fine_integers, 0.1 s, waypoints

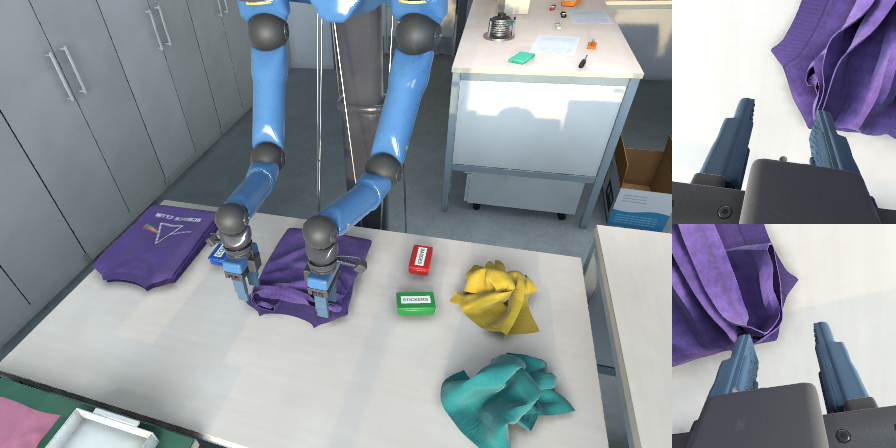R 622 -112 877, 7 0 -100, 100 0 7, 46. L 620 106 877, 7 0 -100, -100 0 -7, 46. Base. Camera 1275 421 1713, -72 -30 -63, -32 94 -8
62161,-11218,87729,21831,21911,800,4596,61965,10550,87705,-21904,21843,-831,4551,0,0,0

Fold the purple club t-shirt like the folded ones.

61687,-11219,87790,21832,21913,796,5796,61501,10449,87767,-21953,21891,-722,5851,29,0,0
